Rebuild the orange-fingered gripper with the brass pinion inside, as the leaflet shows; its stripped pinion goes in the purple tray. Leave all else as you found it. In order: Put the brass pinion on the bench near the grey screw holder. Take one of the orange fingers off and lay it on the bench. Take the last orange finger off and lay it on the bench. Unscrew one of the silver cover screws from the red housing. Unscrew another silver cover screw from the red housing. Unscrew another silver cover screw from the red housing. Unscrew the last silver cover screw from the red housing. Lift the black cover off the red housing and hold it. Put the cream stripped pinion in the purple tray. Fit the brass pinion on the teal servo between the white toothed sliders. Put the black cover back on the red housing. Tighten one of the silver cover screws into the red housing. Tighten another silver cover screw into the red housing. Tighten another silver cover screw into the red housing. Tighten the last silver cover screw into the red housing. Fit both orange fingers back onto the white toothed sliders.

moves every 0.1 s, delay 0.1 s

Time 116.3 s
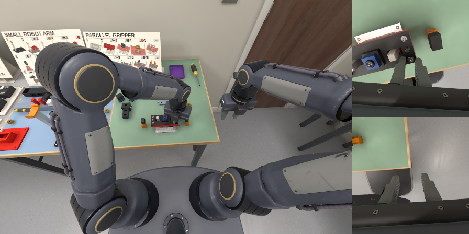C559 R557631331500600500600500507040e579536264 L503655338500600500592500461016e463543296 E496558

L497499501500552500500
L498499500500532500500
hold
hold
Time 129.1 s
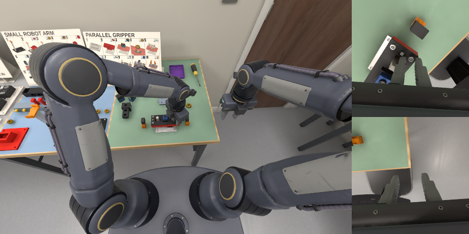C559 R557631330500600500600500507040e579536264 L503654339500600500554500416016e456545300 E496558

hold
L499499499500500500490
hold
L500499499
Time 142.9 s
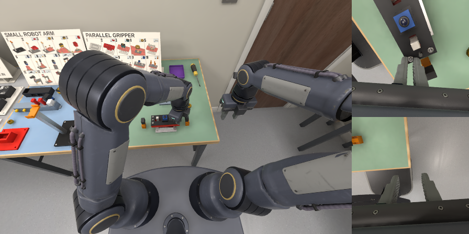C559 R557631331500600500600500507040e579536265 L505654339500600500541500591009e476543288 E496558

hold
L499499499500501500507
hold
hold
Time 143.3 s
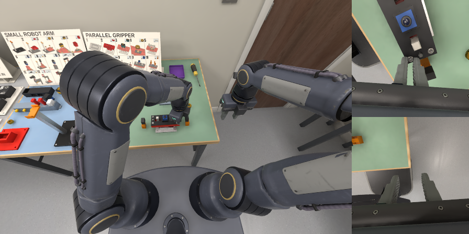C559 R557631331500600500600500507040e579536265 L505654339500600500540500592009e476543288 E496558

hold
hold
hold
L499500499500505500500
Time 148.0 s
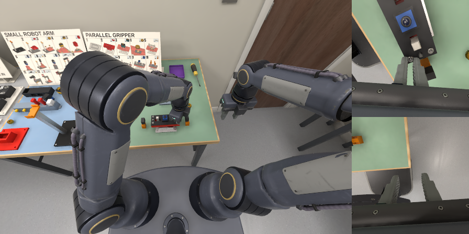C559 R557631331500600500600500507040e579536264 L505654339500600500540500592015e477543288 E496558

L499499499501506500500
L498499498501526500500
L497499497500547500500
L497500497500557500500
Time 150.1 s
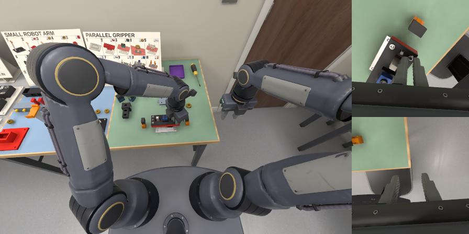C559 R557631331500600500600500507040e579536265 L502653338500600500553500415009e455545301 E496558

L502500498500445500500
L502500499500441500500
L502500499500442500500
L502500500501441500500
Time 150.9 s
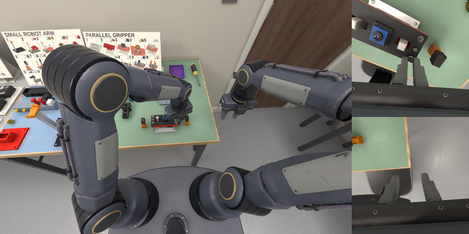C559 R557631331500600500600500507040e579536265 L505653338500600500586500552009e470542292 E496558

L500500502501456500500
L499500501501479500500
hold
hold
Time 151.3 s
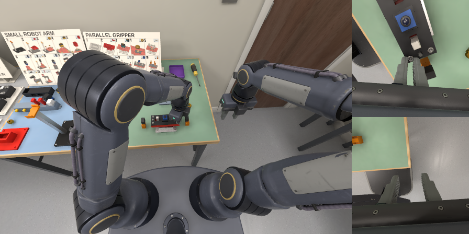C559 R557631331500600500600500507040e579536265 L505653339500600500540500592009e476543288 E496558

L498500500500501500507
hold
hold
hold
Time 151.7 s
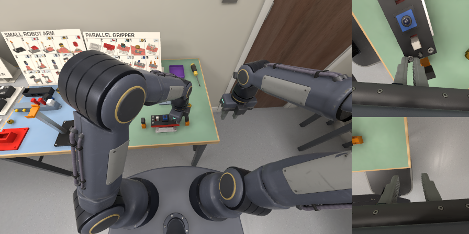C559 R557631331500600500600500507040e579536265 L505653339500600500540500592009e476543288 E496558

hold
hold
L500499498500506500500
L499499497500527500500
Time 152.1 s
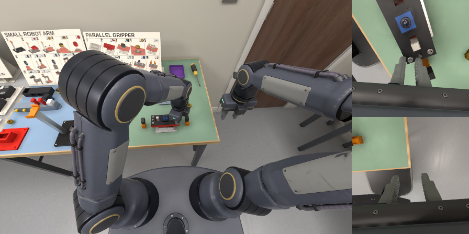C559 R557631331500600500600500507040e579536264 L505654339500600500540500592016e476543288 E496558

L498500496500547500500
L497500497500556500500
L497499498501558500500
L497499498500559500500
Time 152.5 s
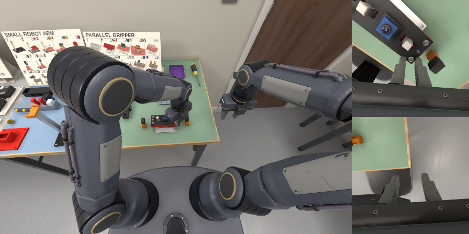C559 R557631331500600500600500507040e579536264 L505654338500600500583500555016e470542291 E496558

L496499498500558500500
L496499500500559500500
L497500500500559500500
L497500501500558500500
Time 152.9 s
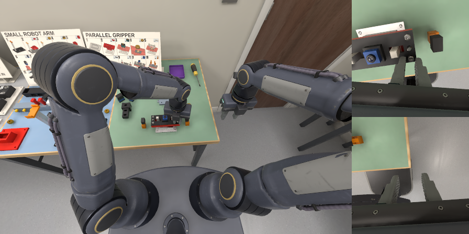C559 R557631331500600500600500507040e579536264 L503653338500600500596500471016e461543296 E496558

L497499501500553500500
L498499500500533500500
L499499499500511500500
L500500499
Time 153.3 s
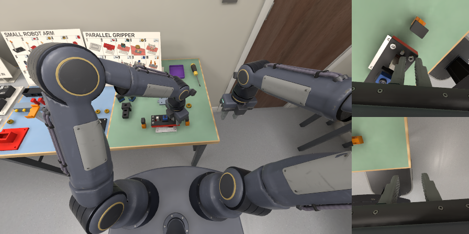C559 R557631331500600500600500507040e579536264 L503653338500600500555500416016e455545300 E496558

hold
L500500499500499500490
L499499499
hold
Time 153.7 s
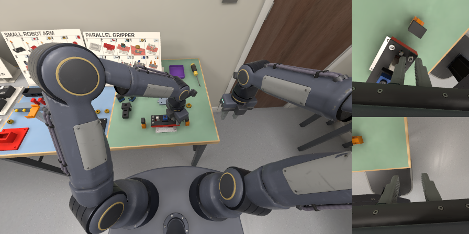C559 R557631330500600500600500507040e579536264 L503654338500600500553500415016e455545301 E496558

hold
hold
hold
L500499499500495500500
L501500498500474500500
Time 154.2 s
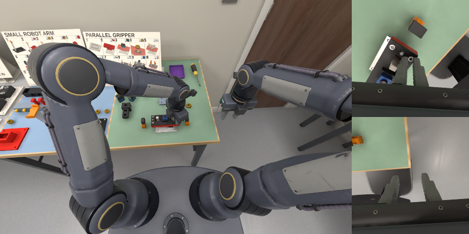C559 R557631330500600500600500507040e579536264 L503654338500600500554500416009e455545301 E496558

L502500497500453500500
L502500498500444500500
L502500498500441500500
L502500499500442500500
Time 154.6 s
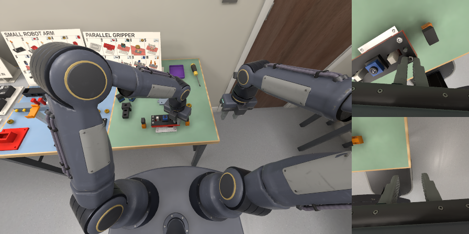C559 R557631330500600500600500507040e579536264 L503654338500600500591500459009e460544297 E496558

L502500499501441500500
L502500500501441500500
L502500501500442500500
L501500501500442500500
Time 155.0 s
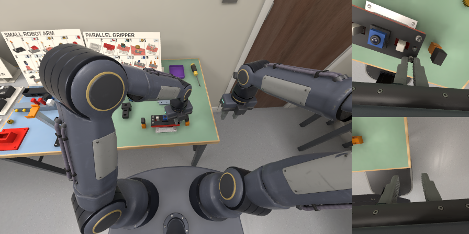C559 R557631331500600500600500507040e579536265 L505654338500600500590500543009e469542292 E496558

L501500501500448500500
L500499500500467500500
L500498500
hold
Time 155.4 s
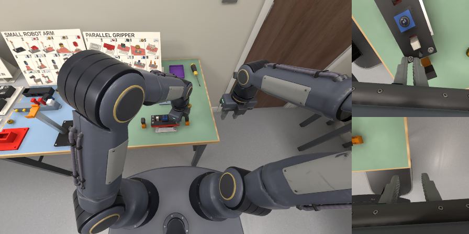C559 R557631331500600500600500507040e579536265 L505653339500600500541500591009e476543288 E496558

hold
hold
L499500499
L499501499
hold
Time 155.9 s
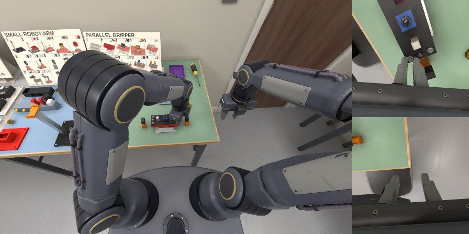C559 R557631331500600500600500507040e579536264 L505653339500600500540500592009e476543288 E496558

hold
L499500499500500500510
L499500499500500500507
hold
hold
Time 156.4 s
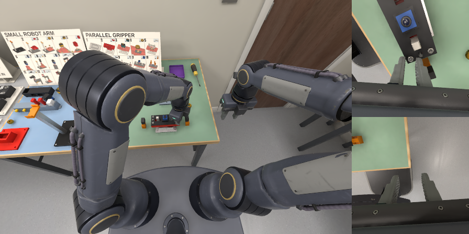C559 R557631331500600500600500507040e579536264 L505654339500600500540500591017e476543288 E496558

L500498499501503500500
L499490498501517500500
L498481499500533500500
L497482504500544500500
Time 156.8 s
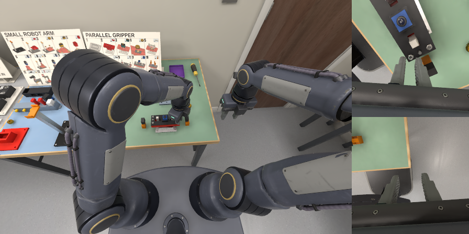C559 R557631330500600500600500507040e579536264 L505651338500600500555500584016e474542288 E496558

L498487509500551500500
L498493513500552500500
L498497516500552500500
L498500517500552500500
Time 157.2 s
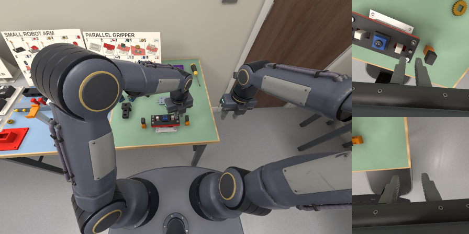C559 R557631331500600500600500507040e579536264 L504646343500600500597500525016e466541292 E496558

L498501516500553500500
L499506512500552500500
L499511508500550500500
L500517503500547500500
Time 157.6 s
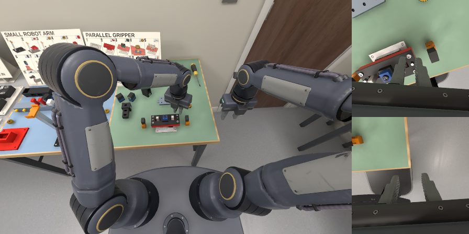C559 R557631330500600500600500507040e579536264 L504648349500600500587500451016e460545300 E496558

L501518499500540500500
L501512498500524500500
L500505499500511500500
hold
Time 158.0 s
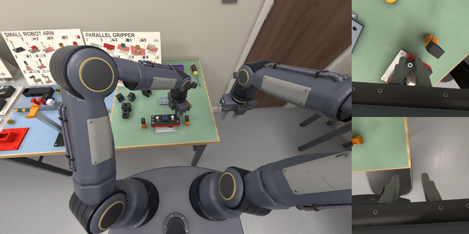C559 R557631330500600500600500507040e579536264 L505654350500600500555500416016e458550306 E496558

hold
L499500499501500500484
hold
hold
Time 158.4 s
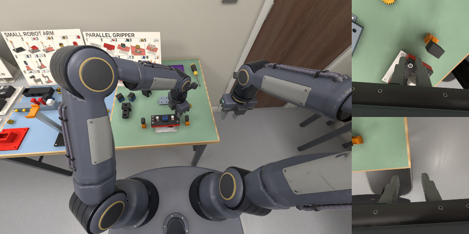C559 R557631330500600500600500507040e579536264 L504655350500600500553500415016e458550306 E496558

hold
hold
hold
L499499500500496500500
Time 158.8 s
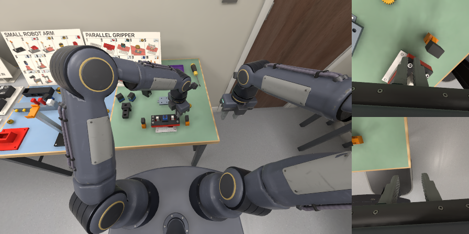C559 R557631330500600500600500507040e579536264 L504655350500600500553500415009e458550306 E496558

L498499500500476500500e509497495
L497499501500454500500
L497499501500443500500
L496499500500441500500
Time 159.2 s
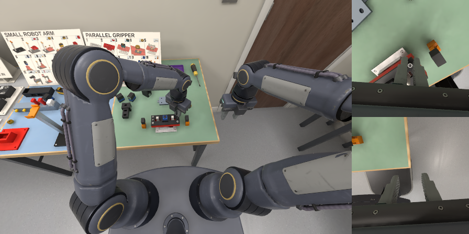C559 R557631330500600500600500507040e579536264 L504655350500600500585500447009e461549304 E496558

L496499499500442500500
L496499499500442500500
L496499498500442500500
L497499498500442500500
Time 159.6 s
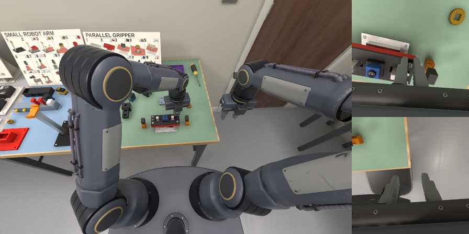C559 R557631330500600500600500507040e579536264 L503655350500600500598500521009e468547300 E496558

L497499497500442501500
L497499497500446501500
L498499498500465500500
hold
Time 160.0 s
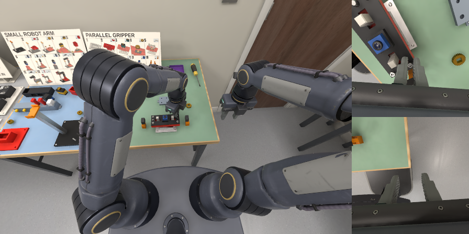C559 R557631330500600500600500507040e579536264 L502655349500600500544500590009e476546295 E496558

L499499499
hold
L499499499500500500510
L499499499501500500507
hold
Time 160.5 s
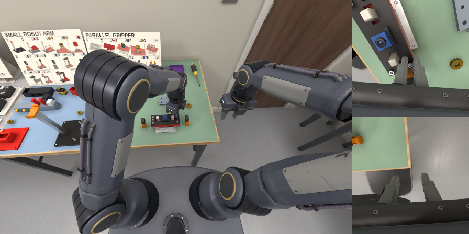C559 R557631331500600500600500507040e579536264 L502655349500600500540500592009e476546294 E496558

hold
hold
hold
L500499499500504500500
